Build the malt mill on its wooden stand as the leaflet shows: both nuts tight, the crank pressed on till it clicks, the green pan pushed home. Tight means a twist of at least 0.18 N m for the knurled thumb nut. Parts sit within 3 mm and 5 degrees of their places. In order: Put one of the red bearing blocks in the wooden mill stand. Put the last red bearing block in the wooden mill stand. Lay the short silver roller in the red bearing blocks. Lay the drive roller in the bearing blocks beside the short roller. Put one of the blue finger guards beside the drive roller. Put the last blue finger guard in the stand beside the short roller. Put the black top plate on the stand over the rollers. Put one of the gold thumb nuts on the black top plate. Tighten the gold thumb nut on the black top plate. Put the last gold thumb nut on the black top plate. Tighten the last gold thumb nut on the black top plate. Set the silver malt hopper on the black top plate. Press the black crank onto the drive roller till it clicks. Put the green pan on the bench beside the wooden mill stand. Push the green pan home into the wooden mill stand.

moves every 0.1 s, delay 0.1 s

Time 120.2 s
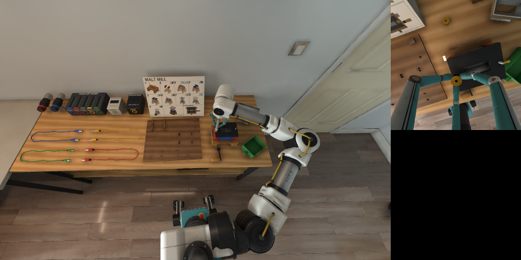C562 R536704367500600500568500427019t500485698i514509699m485509699e609641312

R499503498
R499504499
R499505499
hold
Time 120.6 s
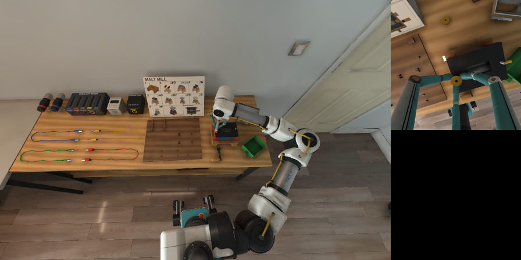C562 R536706367500600500568500427019t500485698i514509699m485509699e609642312

R499503499
hold
hold
R499498499
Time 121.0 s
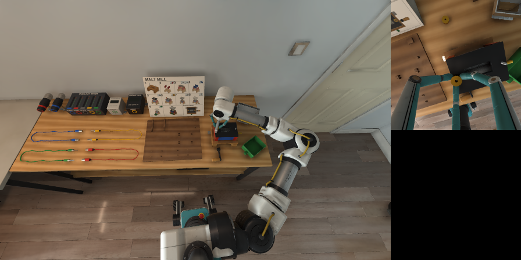C562 R536707367500600500568500427019t500485698i514509699m485509699e609642312

hold
R499500499
R499503499501499500500
R499505499501512500500t500511497
R499504499501535500500e500500500
R499501499500555500500e501498499
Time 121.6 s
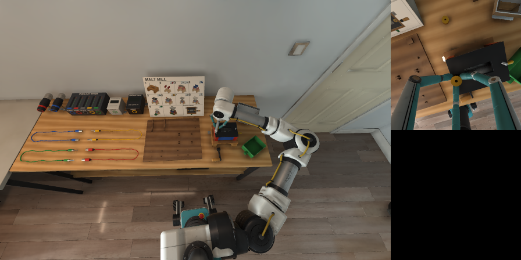C562 R536708367500600501562500422019t500485698i514509699m485509699e609643312

R499499500500566500500
R500499500500570500500e500494499
R500499499500572500500
R500499499501572500500
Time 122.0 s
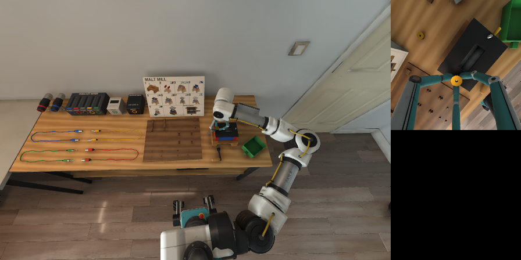C562 R536708367501600500491500400019t500486698i515508699m486509699e609640311

R500499499501572500500e502498498
R500499499500572500500
R500499498500572500500e501494498
R499499498500572500500
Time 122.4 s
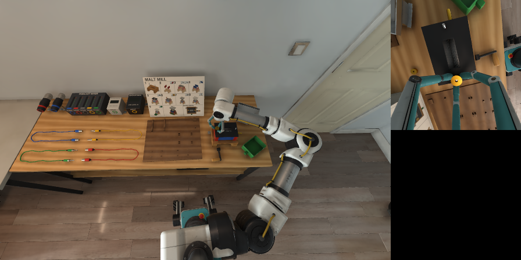C562 R537709367501600500419500441019t500485699i515508699m486509698e609639311

R499498498500571500500i478491491m518490493
R499498498500571500500e501495498
R499499498501572501500
R499499498501572500500
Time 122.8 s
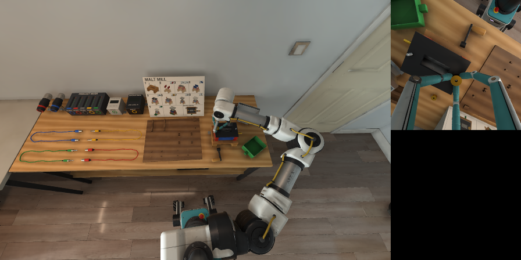C562 R537708367500600500402500521019t500485699i515508699m486509698e609637310

R498498498501572501500e501496498
R498498498500571501500
R498498498500571501500e500493498
R498499498500572500500
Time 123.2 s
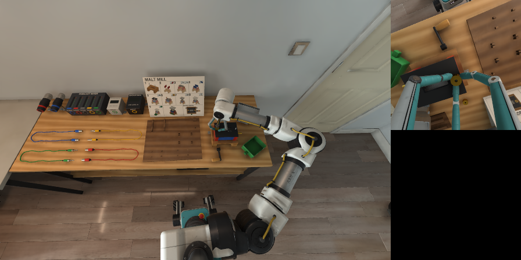C562 R537709367500600500451500587019t500485699i514508699m486509699e609635310

R497498499500572500500e499492499
R497498499500572500500
R497498499501572500500
R498499499501572500500e499494498
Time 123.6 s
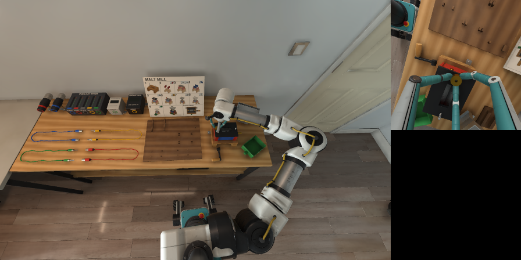C562 R536709367500600500533500594019t500485699i514509699m485508699e608633310

R498498500501571500500
R498498500501571501500
R498498500501572501500e499492498
R498498500501559500500
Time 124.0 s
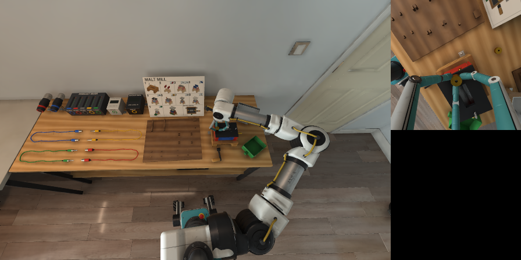C562 R536708366500600501593500538019t500485699i514509699m485508699e608630309

R498498500500537500500
hold
hold
hold
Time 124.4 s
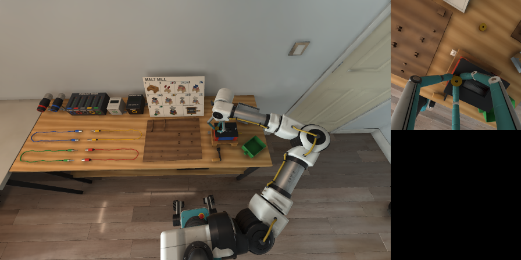C562 R536709367500600501600500496019t500486699i514509699m485509699e607629309

hold
Rt500508498i484492495m515493495
Rt500503499i495497498m505498498
Rt500499500i501500500m499500500
Rt500498500i501501500m499500500
Rt500498500i501501500m499500500
Rt500497500i502501500m499500500
Rt500494500i504502500m496502500
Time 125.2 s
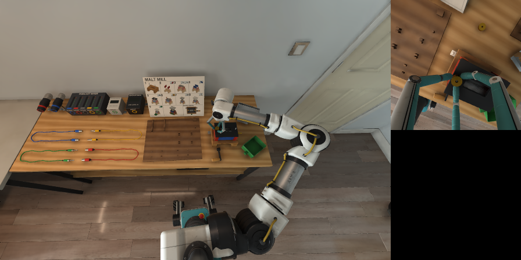C562 R536708367500600501600500496025t500484699i516511699m482511699e607629309

Rt500494500m495502500
Rt500495501i503501500m496502500
Ri502500500m499500500
R500499498500496500500
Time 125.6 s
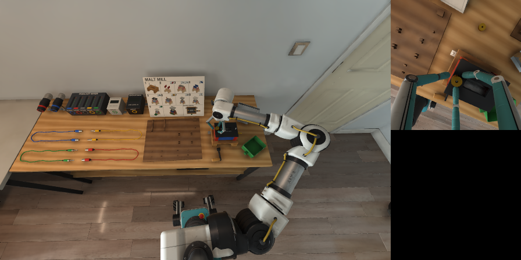C562 R536708367500600501600500496036t500476700i520512699m478513699e607629309

R500499498500476500500t500499500
R501499499500453499500
R500499499500437499500e502507501
R500499499500430499500
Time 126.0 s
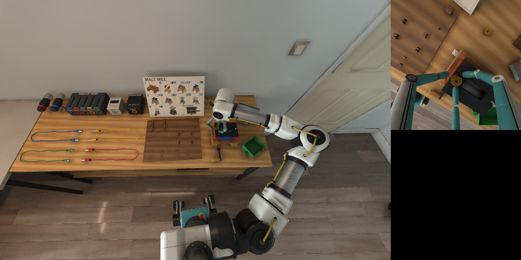C562 R536708367500600501596499529036t500476700i521512699m478512699e608630310

R500498499500428499500
R500499499499427499500e502510502
R499499499499427500500
R498498499499426500500e502507501
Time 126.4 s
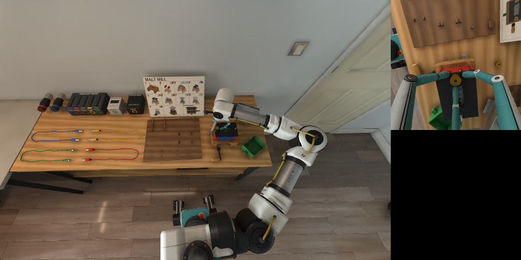C562 R537709368501600501542499591036t500475700i521512699m478512699e608634311

R499498498500426500500
R499499498500427499500
R499499499500427499500e501506501
R499499499500427499500
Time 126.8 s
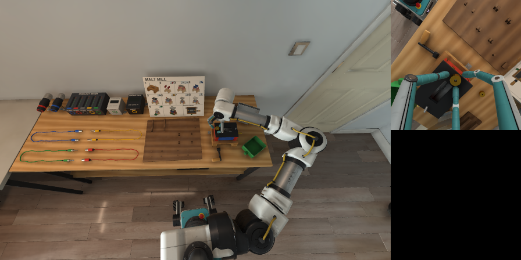C562 R537708367500600501457499590036t500475700i521512699m478512699e609635310

R499498499500427500500
R499499499500427500500e501507501
R500499499500427499500
R499498499500426499500
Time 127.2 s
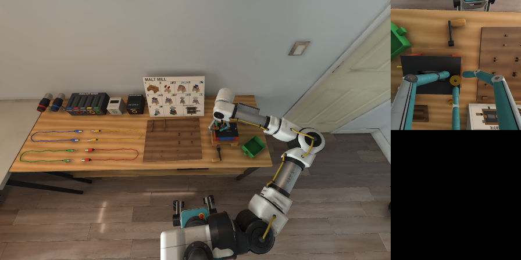C562 R536708367500600501404500526036t500475700i521512699m478512699e609637310

R499498499500426499500e501507501
R499499499499427499500
R499499499500427500500
R499499498500427500500e500505501
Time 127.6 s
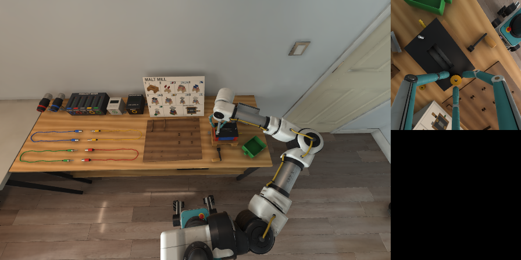C562 R537708367500600500418500443036t500475700i521512699m478512699e609639311

R499499498500427500500
R499498499500427499500
R499499499500427499500e500505501
R499499499500427499500
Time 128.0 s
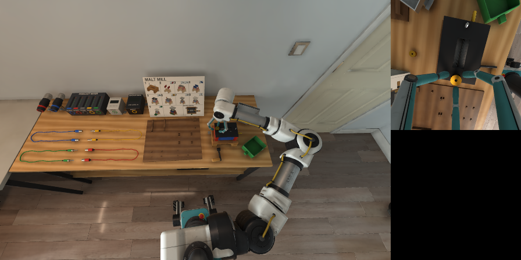C562 R536708367500600500490500401036t500475700i521512699m478512699e609641311

R499499499500427500500
R499499499500430500500t500503500i498498500m502499500e500506501
R499499499500450500500t500505500i496497500m504498500
Rt500505500m504498500
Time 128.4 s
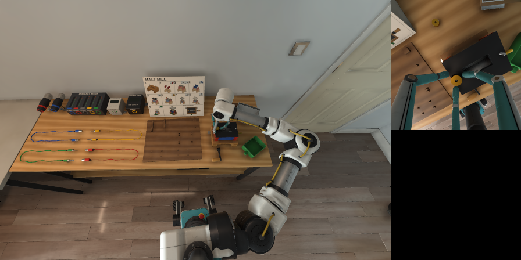C562 R536708367500600500567500426034t500477700i520511699m479512699e609642311

Rt500505500i496498500m504498500
R499498499500498500500t500505500i496498500m504498500
Rt500505500i496498500m504498500
Rt500505500i500500499m504498500
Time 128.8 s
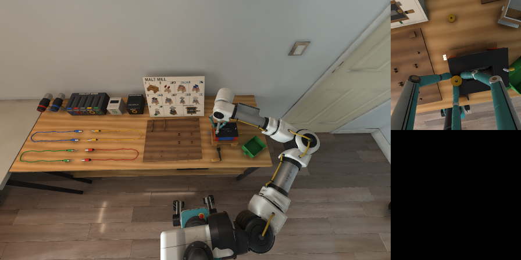C562 R536708367500600500577500436023t500483700i516509700m484509700e609643312

R499499499t500504498i495497498m505497498
Rt500509496i487492495m512493495
Rt500510496i484491495m514492495
R500498499500504500500i486492495m513492495
R499498499500524500500
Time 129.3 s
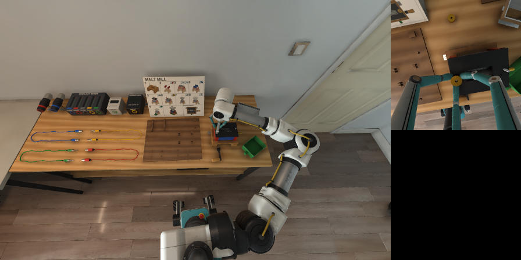C562 R536709367500600500577500436020t500485699i515509699m485509699e609643312

R499498499500547500500
R499498498501564500500e500495499
R499498498501571500500
R499498498501573500500
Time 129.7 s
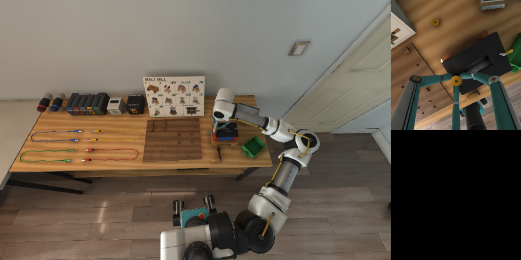C562 R536708367500600500533500406020t500485699i515508699m485509699e609641311

R499498499500574500500e500495499
R499498499500574500500
R499498499500574500500
R499498498501573500500e502497498
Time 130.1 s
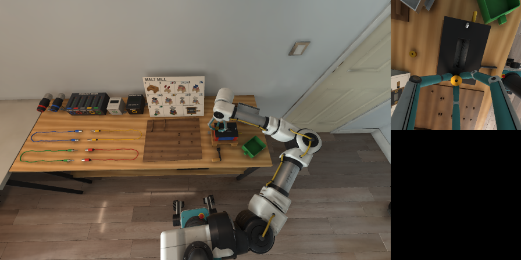C562 R537709367501600500449500414020t500485699i515508699m486509699e609640311

R499498498501573501500
R498498498501574501500i485494496m511491496e501495498
R498498499500574501500
R498498499500574500500t500511496i485494495m512491495e499493499
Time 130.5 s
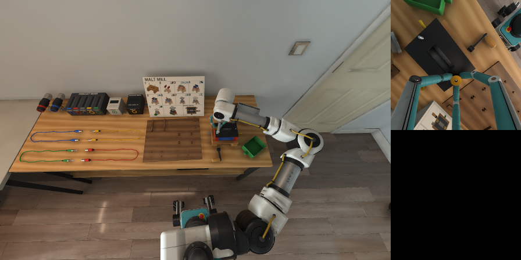C562 R536708367500600501401500484020t500484699i515508699m486509699e609638310

R498498499500574500500t500513496i483493494m514491494
R498498499500574500500t500515495i481492493m516490493e499493499
R498498499501574500500t500516495i481491493m517489493
R499498499501573500500e501494498
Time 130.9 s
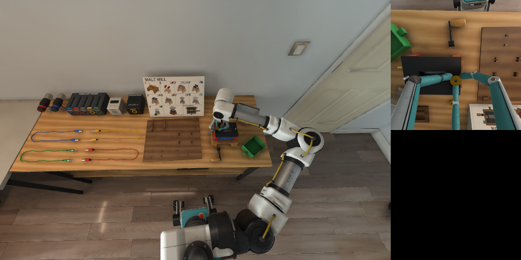C562 R536709367500600500424500565020t500484699i514508699m485508699e609636311

R499498499501573500500t500515495
R499498500501574501500e500493498
R499498500501574501500
R499498499501574501500
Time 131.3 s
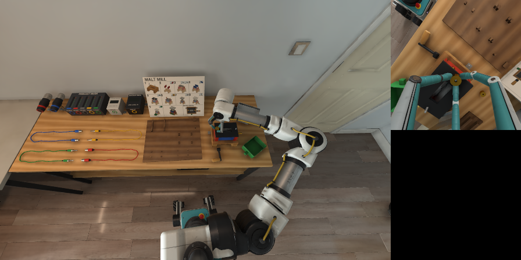C562 R536708366500600501501499600019t500484699i514508699m485508699e609633309

R499498499500574500500e498493499
R499498499500574500500
R499498499500574500500t500511497i489493496m512492496
R499498499501573500500e499492498
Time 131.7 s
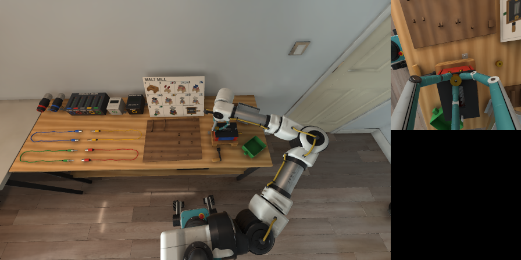C562 R536708367501600500577499564019t500485699i514509699m485508699e608631309

R499498499501569500500t500510497i489492495m512492495
R499498499501549500500
R499498499500527500500
hold
